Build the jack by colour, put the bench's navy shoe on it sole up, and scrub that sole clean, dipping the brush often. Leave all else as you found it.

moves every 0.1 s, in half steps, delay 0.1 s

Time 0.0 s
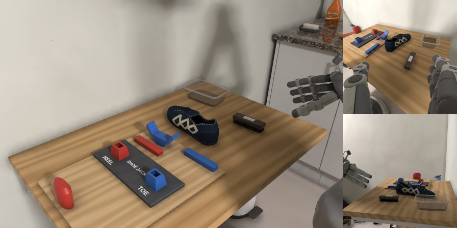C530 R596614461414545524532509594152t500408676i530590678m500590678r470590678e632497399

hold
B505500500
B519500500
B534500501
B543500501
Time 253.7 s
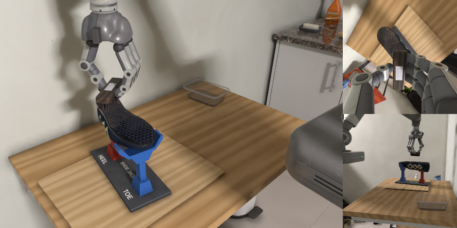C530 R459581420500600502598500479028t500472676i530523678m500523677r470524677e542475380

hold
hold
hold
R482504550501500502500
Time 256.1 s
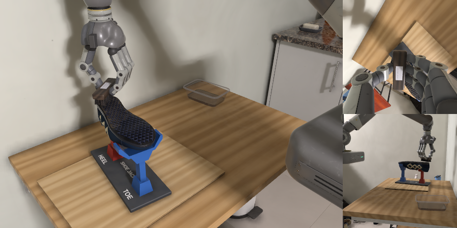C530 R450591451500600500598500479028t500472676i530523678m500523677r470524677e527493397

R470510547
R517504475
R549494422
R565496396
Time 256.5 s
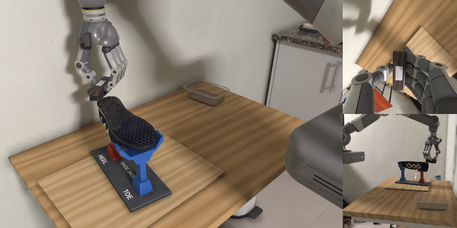C530 R451592450500600499598500479028t500472676i530523678m500523677r470524677e528492397

R565502386503500500500
R570502379e568424433
R577502372502500499500e572432440
R538498437
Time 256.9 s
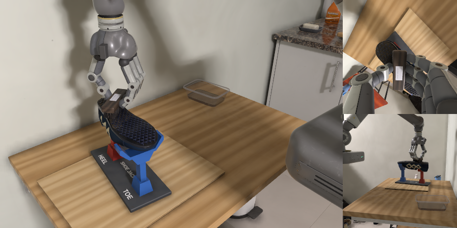C530 R466592424498600502598502479028t500472676i530523678m500523677r470524677e543475382

R475488540502500499500
R431488615
R425496631496500498500
R434502617
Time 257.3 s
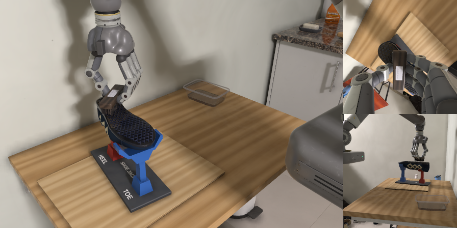C530 R456591441500600502598501479028t500472676i530523678m500523677r470524677e534484390

R443508598497500500500
R445512587
R470510547498500501500
R517504475
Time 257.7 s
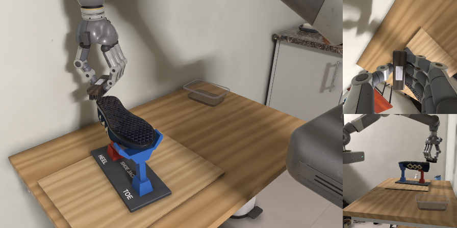C530 R446593458501600499598499479028t500472676i530523678m500523677r470524677e524500402

R549494422
R564496394
R565502386503500500500
R570502379503500500500
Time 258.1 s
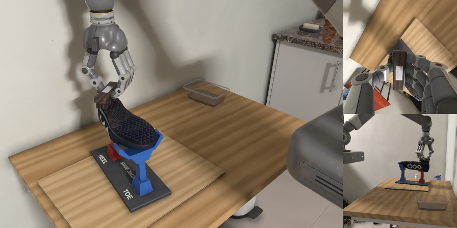C530 R457592438499600500598501479028t500472676i530523678m500523677r470524677e534483389

R576502373
R538498437502500499500
R475488543502500499500e482518523
R432488614
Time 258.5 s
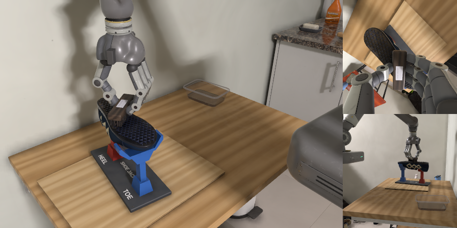C530 R464591426498600503598503479028t500472676i530523678m500523677r470524677e542476382

R426496633
R433502616497500500500
R440508598497500500500
R443512588497500500500
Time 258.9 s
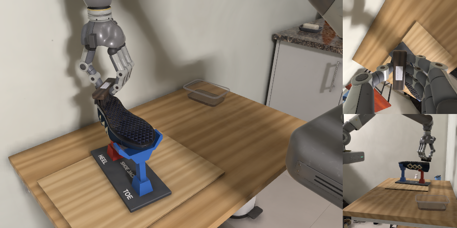C530 R449591451500600500598500478028t500472676i530523678m500523677r470524677e527493397

R471510546
R518504474
R549494422
R563496397
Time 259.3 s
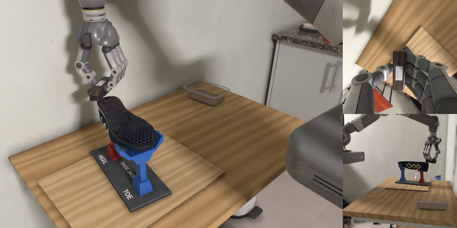C530 R451592450500600499598500478028t500472676i530523678m500523677r470524677e528492397

R565502386503498500500
R572502378
R577502372502500499500
R556504407
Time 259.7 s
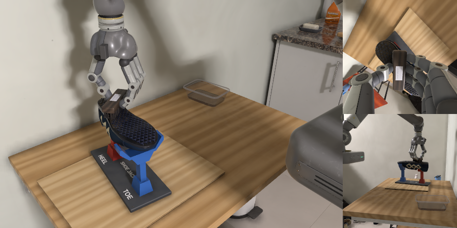C530 R466592424498600502598502479028t500472676i530523678m500523677r470524677e543475381

R527504458
hold
hold
hold
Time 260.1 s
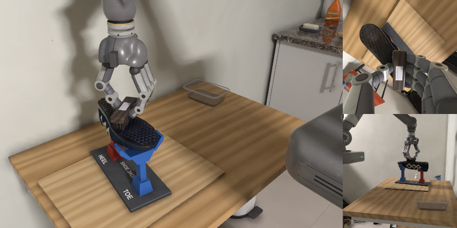C530 R469593419499600502598502479028t500472676i530523678m500523677r470524677e546473378

hold
R503478508500498500500
R510456520503496500500
R525456551507488502500
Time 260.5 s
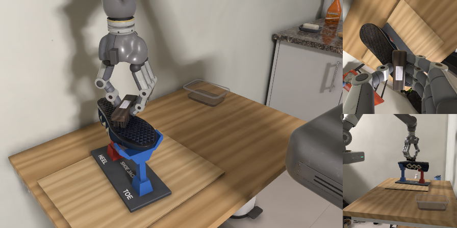C530 R470588420499600502598502480028t500472676i530523678m500523677r470524677e548471378

R541476579510480503500
R550492595510478503500
R552502595511476502500
R552508595512476503500
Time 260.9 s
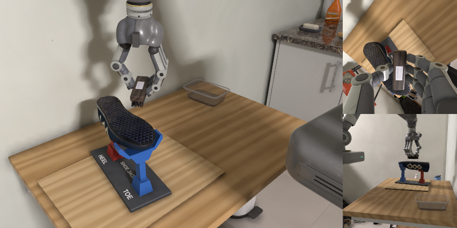C530 R480585439495599509600505497028t500472676i530523678m500523677r470524677e554469383

R552512595512476503500
R552516595512478503500
R551518594514478505500e519498536
R551520594514476505500
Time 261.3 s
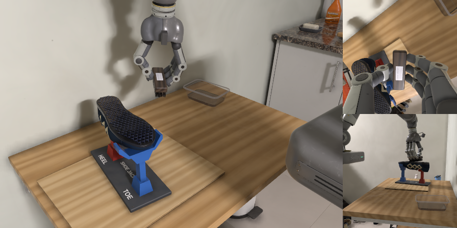C530 R492589461490598517599507516028t500472676i530523678m500523677r470524677e558468390

R552518595512476503500
R551522594512478503500
R550522592512478503500
R551524594512478503500
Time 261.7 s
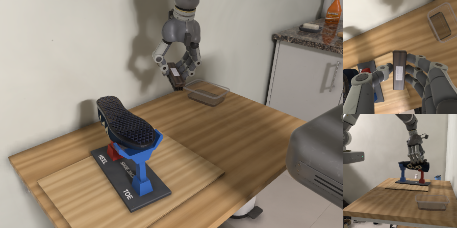C530 R503594482484596524594507534028t500472676i530523678m500523677r470524677e561470400

R551524594514478505500
R553526593512476506500
R553526593511476505500
R551528594512478503500
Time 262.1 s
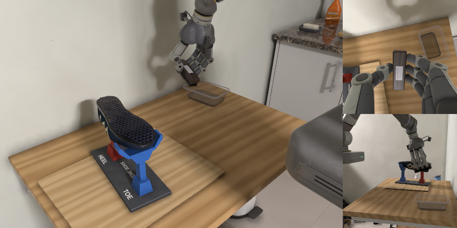C530 R514599503477593528586506551028t500472676i530523678m500523677r470524677e567474415

R548532593514478505500
R549534591512478506500
R552538591511478505500e570544583
R546540587511478505500
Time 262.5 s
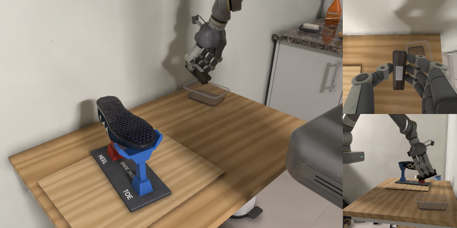C530 R525607523469590532576503565028t500472676i530523678m500523677r470524677e579482432

R542540581511480505500
R534532564511484505500
R524524547508488504500
R513512525
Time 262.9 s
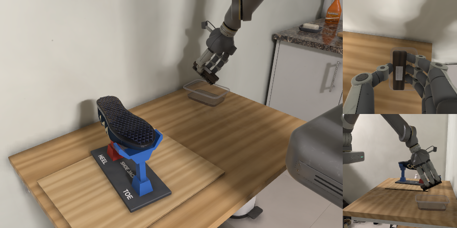C530 R533614538463587533567500574028t500472676i530523678m500523677r470524677e590492445

hold
hold
hold
hold
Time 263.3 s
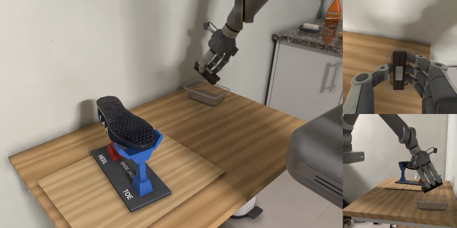C530 R533615539462586533567500575028t500472676i530523678m500523677r470524677e591493445

hold
R499500498
R498500497
hold
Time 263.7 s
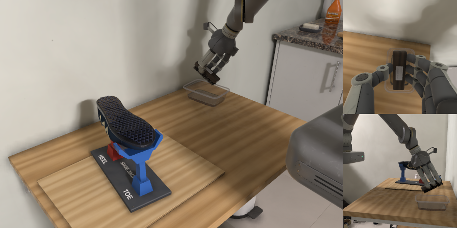C530 R533615538462586533567500575028t500472676i530523678m500523677r470524677e591493445

hold
R500500500
hold
R500512500
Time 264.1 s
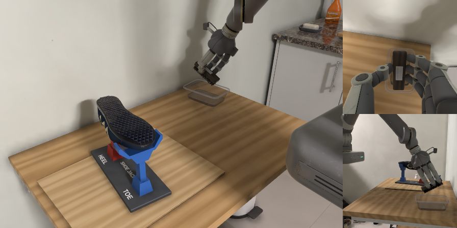C530 R533615538462586533567500575028t500472676i530523678m500523677r470524677e591493445

R500532500
R501554502
R501570502
R500568500
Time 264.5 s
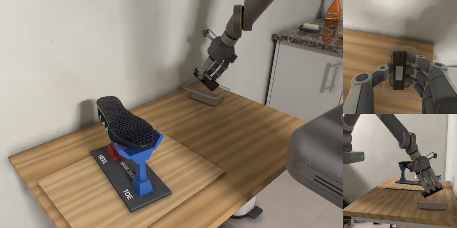C530 R533626539462587533566500575028t500472676i530523678m500523677r470524677e592499450

R500552500
R500532500
Rt500523492m500485495
hold
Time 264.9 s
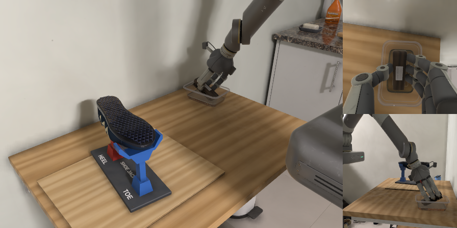C530 R533634539462586533567500575028t500472676i530523678m500523677r470524677e592504453

hold
hold
R500474500
R499446498
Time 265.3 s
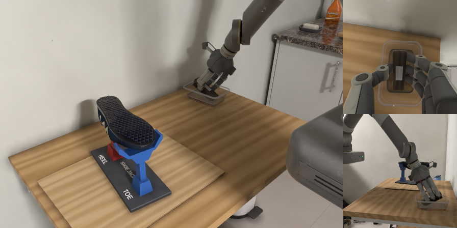C530 R533632539462586533567500575028t500472676i530523678m500523677r470524677e592503452

R496420488499502498500
R492412471497504500500
R481418447494510499500
R473434426492516499500
